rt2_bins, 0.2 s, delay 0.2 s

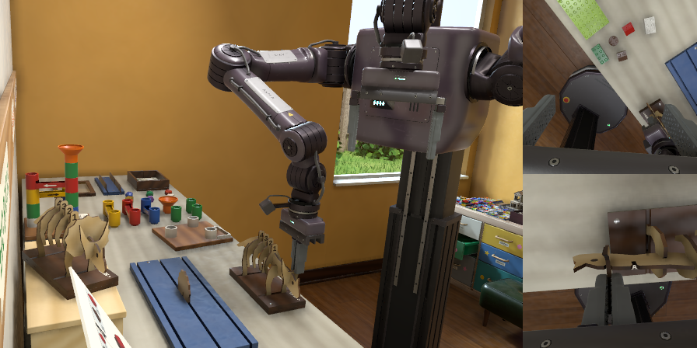R 347 -75 102, 0 0 -100, -32 -95 1, 3. L 442 159 413, 0 0 -100, 50 -87 0, 110. Camera 1110 506 512, -71 -67 -21, -69 72 7

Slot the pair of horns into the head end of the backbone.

0 128 128 129 128 128 128 219 128 128 128 128 128 128 0
